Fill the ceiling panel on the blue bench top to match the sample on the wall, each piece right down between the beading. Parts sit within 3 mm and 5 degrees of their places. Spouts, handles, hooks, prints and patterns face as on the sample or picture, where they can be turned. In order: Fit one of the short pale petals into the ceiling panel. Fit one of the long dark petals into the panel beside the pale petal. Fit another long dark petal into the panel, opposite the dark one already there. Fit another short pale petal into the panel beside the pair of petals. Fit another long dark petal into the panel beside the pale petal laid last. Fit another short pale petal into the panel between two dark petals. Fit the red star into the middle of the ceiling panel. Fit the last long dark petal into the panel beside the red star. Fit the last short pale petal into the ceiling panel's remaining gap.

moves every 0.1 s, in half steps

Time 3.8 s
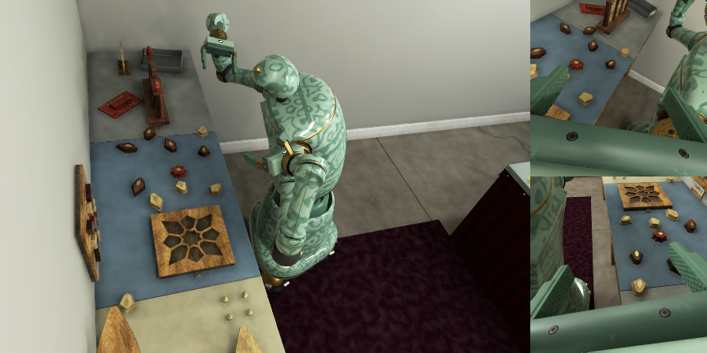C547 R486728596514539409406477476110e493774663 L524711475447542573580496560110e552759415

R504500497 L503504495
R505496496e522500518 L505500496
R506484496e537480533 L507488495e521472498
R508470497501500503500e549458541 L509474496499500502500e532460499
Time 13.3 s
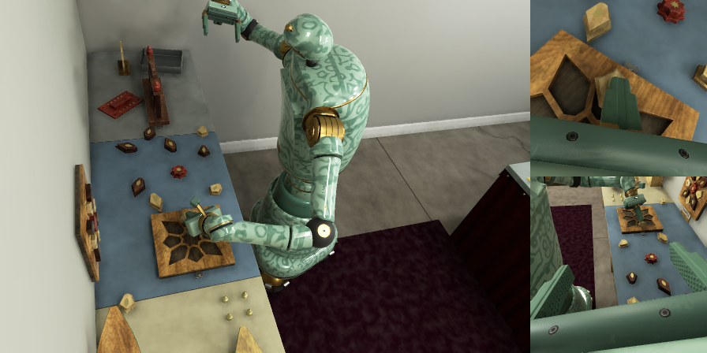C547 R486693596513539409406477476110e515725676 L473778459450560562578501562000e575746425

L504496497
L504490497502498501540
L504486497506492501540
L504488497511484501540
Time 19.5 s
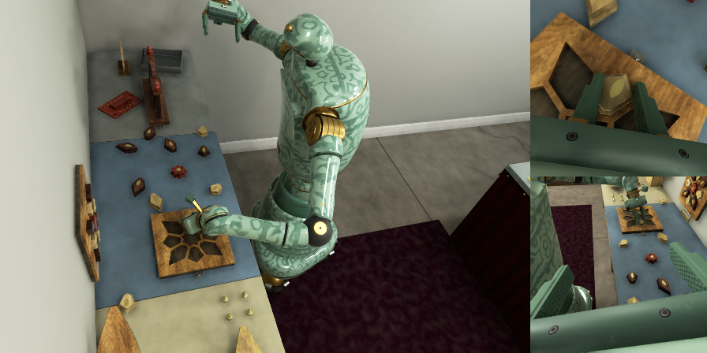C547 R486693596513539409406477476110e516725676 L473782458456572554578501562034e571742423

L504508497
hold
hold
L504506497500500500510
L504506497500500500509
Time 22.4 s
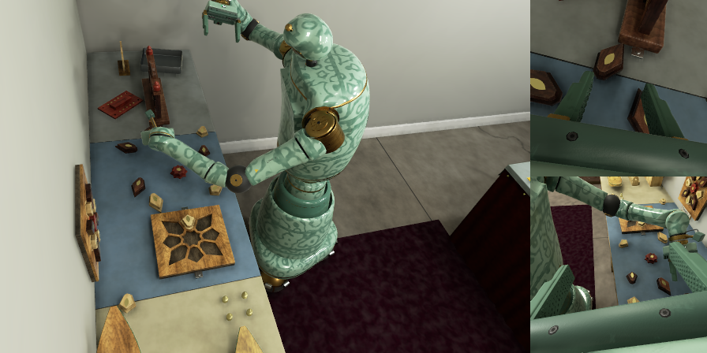C547 R486693596513540409406477476110e516725676 L430774550475559577595500532056e513750475

L472516564504506502500
L481518551504504502500
L490518533
L496516516502500501500
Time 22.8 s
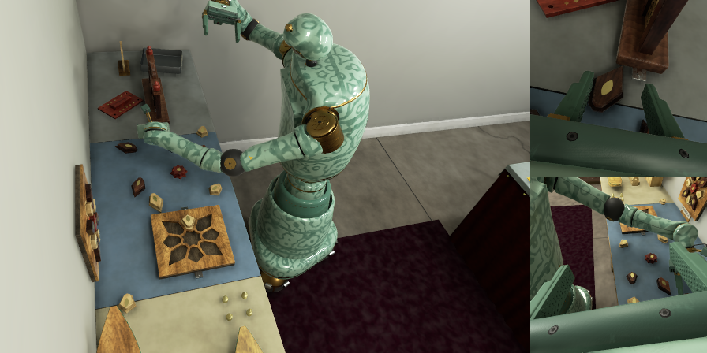C547 R486693596513540409406477476110e516725676 L426778561477557579596500528056e508745488

L502512505
hold
hold
hold
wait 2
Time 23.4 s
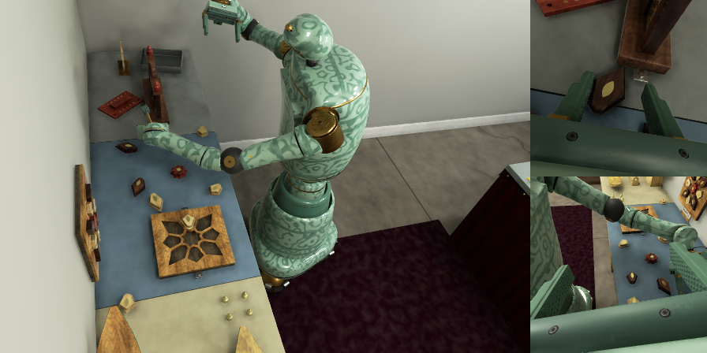C547 R486693596513539409406477476110e516725676 L425779561477557579596500529056e508745490

L505498498
L505496498
hold
L506498496
hold
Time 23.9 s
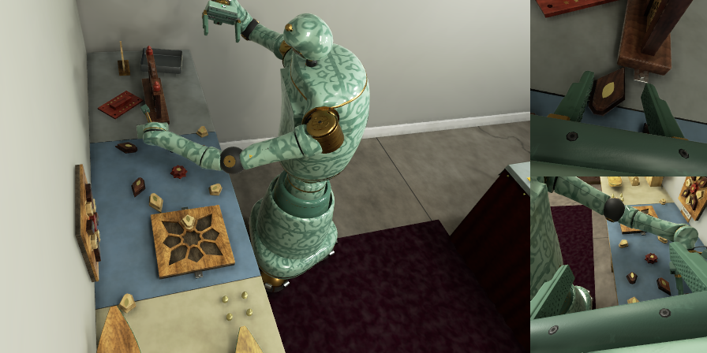C547 R486693596513539409406477476110e516725676 L425779562477557579596500529056e507745490

L505502498
L499510502
L495518504502498501500
L498520504
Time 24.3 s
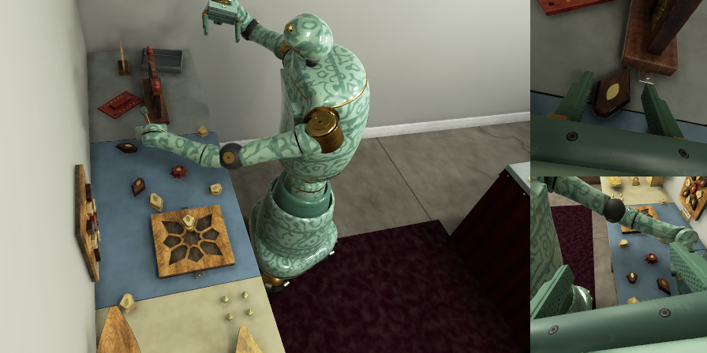C547 R486693596513539409406477476110e516725676 L423782563476557579596500529056e507743493

L504520502499498502493
L507514499
L511508497500500500500
hold
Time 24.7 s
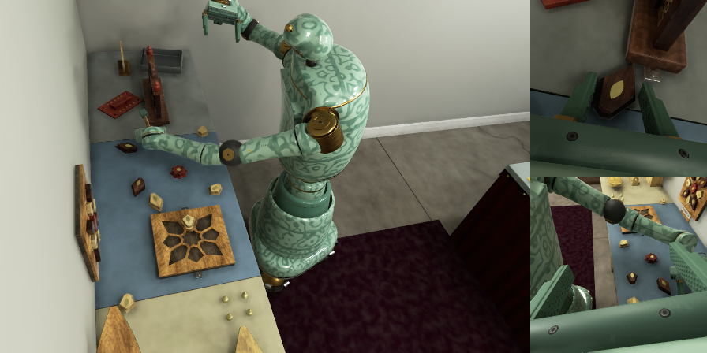C547 R486693596513539409406477476110e516725676 L423785563476557579596500529049e506742496

hold
hold
L511498497500500500460
L511498497500500500460
L511498497502500501490
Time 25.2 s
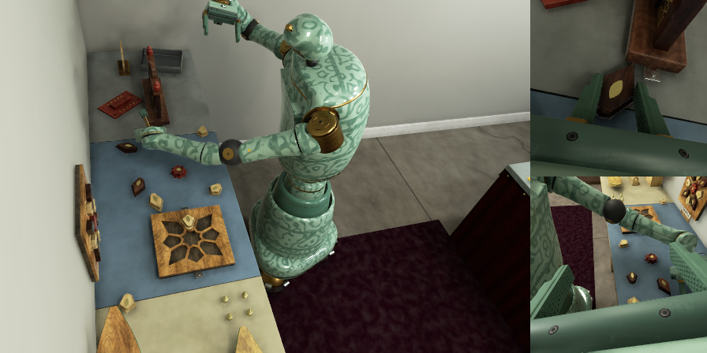C547 R486693596513539409406477476110e516725676 L423785563476557579596500529036e506742497

L511498497502498501490
L511498497500498500490
hold
hold
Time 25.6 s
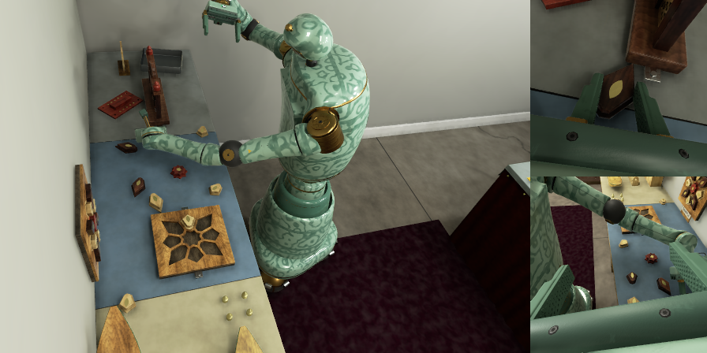C547 R486693596513539409406477476110e516725676 L423785563476557579595500530035e506742496

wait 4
L512498499
hold
hold
hold
L511484497
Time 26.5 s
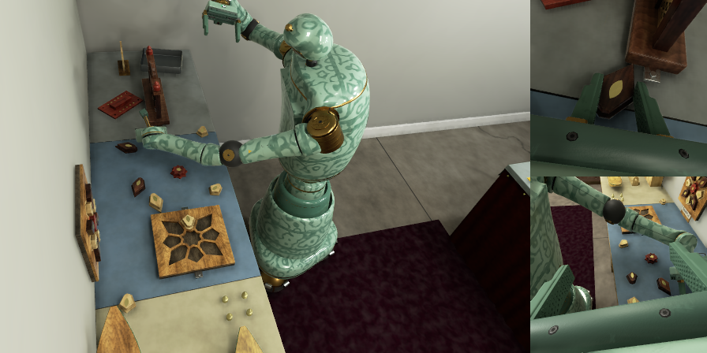C547 R486693596513539409406477476110e516725676 L423785563475557579595500530035e506743496

L510468494
L515458476500494500500
L520458452500486500500e517528450
L529466425502478501500e530542432
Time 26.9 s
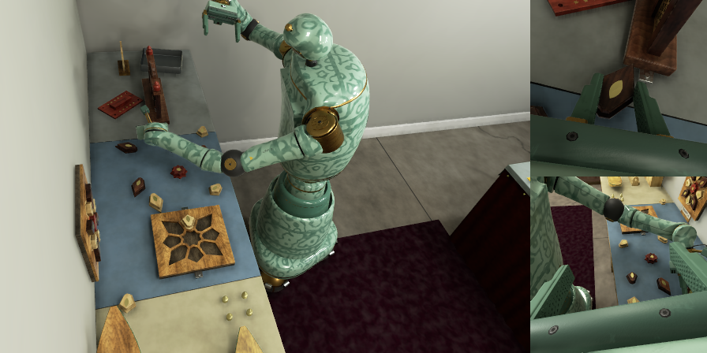C547 R486693596513539409406477476110e516725676 L424778560473557577594500533035e509747486

L537474406502472501500e542540423
L540480399500470500500e546532423
L540484395501470498500e547526430
L538492396503470499500
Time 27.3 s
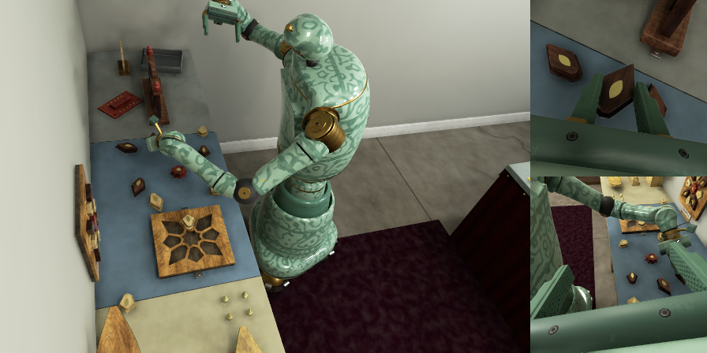C547 R486693596513539409406477476110e516725676 L431772540456557569585501553035e522757465

L537494393502470501500
L540494392500470500500
L540496392500468500500
L538500391500468500500e554510460
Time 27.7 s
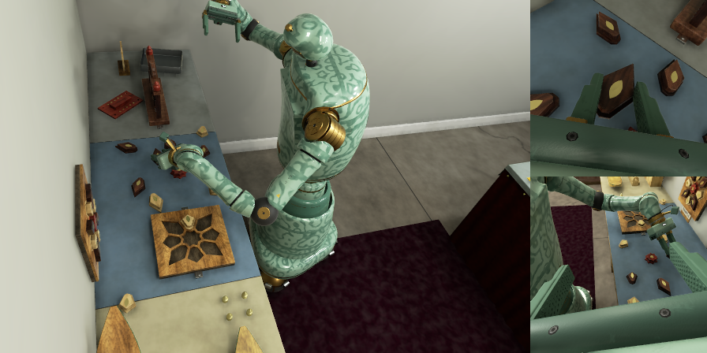C547 R486693596513539409406477476110e516725676 L440770514440557556568501573035e537760450

L539502389501468498500e554508465
L539504389501468498500e555502467
L539506389500468500500
L540506388500468500500
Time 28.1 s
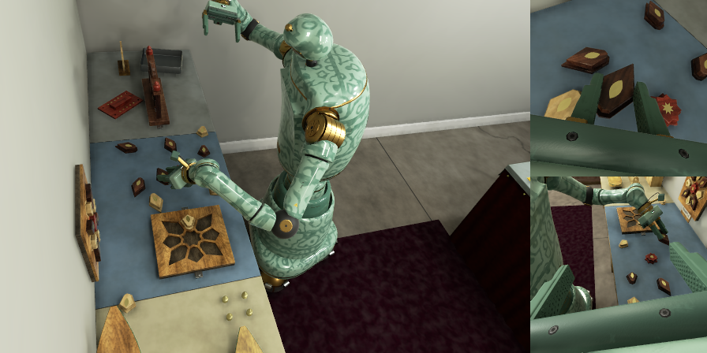C547 R486693596514539409406477476110e516725676 L449770491428557540549501587035e553760440

L540508386500468500500
L541512386500468500500
L540514388500468500500
L538516396500470500500e544500493
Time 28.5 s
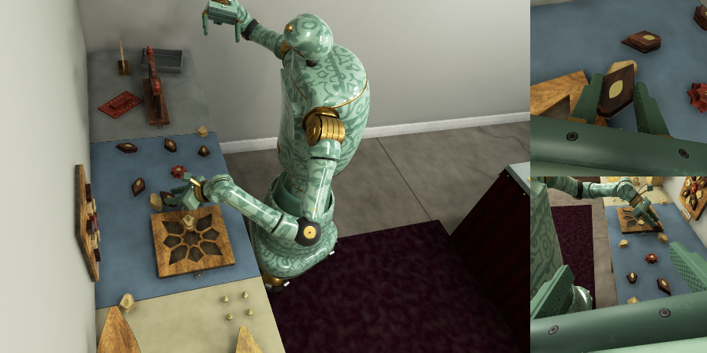C547 R486693596513539409406477476110e516725676 L457771468421557522528501596035e570757433

L534520407500474500500
L528528429500480500500
L519532449500486500500
L510528471
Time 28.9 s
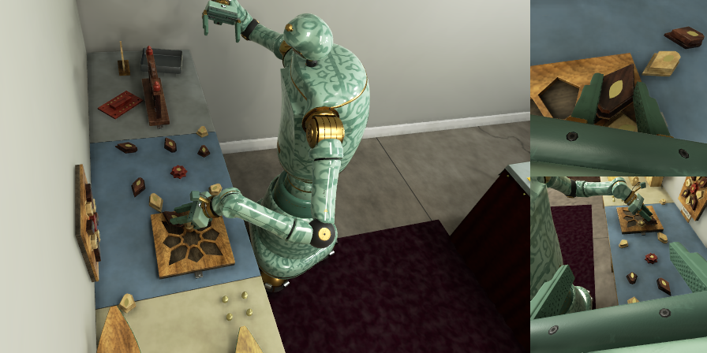C547 R486693596513539409406477476110e516725676 L463775453419557510513501599035e579757433

L504522488
hold
L504506497
hold
hold
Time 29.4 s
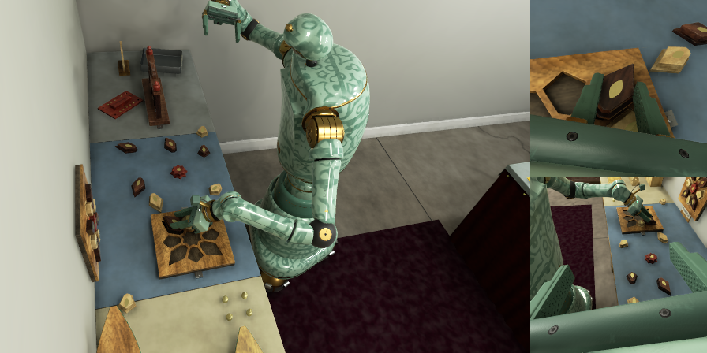C547 R486693596513539409406477476110e516725676 L463778452419557510513501599035e580758433

hold
hold
hold
L503504495
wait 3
L504504493502498501500
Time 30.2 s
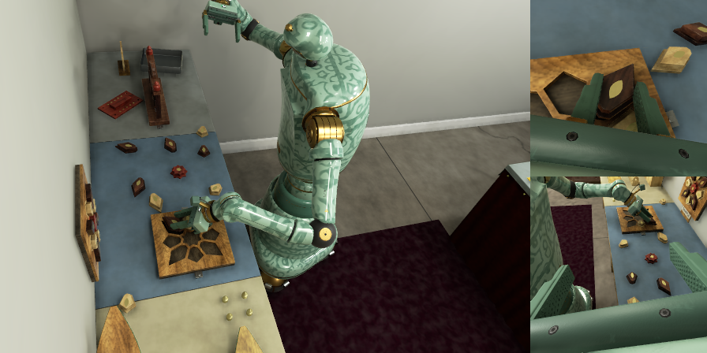C547 R486693596513539409406477476110e516725676 L463778451419557510513501599035e580758433

L505504489502496501500
L505504489
L505506491
L503510495
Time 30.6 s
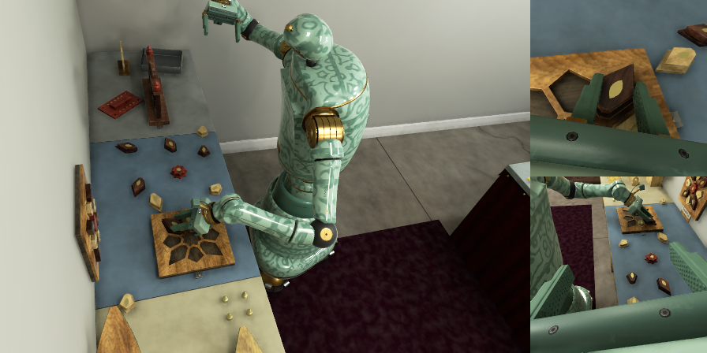C547 R486693596513539409406477476110e516725676 L463779450418557508511501599035e580759434

L504514497
L504518497
L502518496
L504518497
